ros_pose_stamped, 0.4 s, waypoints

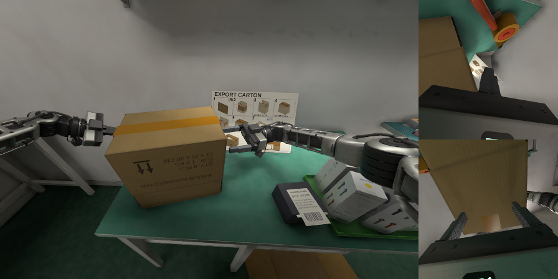R 513 -67 202, -19 98 0, -98 -19 0, 100. L 567 337 191, 49 -70 -53, 84 21 50, 0. Base. Head 0 40. Camera 125 0 528, 77 0 -64, 0 -100 0
right_pose: {position: {x: 0.5131, y: -0.0673, z: 0.2020}, orientation: {x: -0.546, y: 0.451, z: 0.545, w: 0.449}}
right_gripper: {position: 0.0998}
left_pose: {position: {x: 0.5672, y: 0.3369, z: 0.1909}, orientation: {x: 0.625, y: 0.611, z: -0.081, w: 0.480}}
left_gripper: {position: 0.0000}
base: {forward: 0.0000, left: 0.0000, turn_left: 0.000}
head: {pan: 0.001, tilt: 0.700}

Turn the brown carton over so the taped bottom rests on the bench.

right_pose: {position: {x: 0.5131, y: -0.0672, z: 0.2020}, orientation: {x: -0.546, y: 0.451, z: 0.545, w: 0.449}}
left_pose: {position: {x: 0.4944, y: 0.3307, z: 0.2216}, orientation: {x: 0.739, y: 0.423, z: -0.031, w: 0.524}}
left_gripper: {position: 0.0002}
base: {forward: -0.0001, left: 0.0000, turn_left: 0.000}
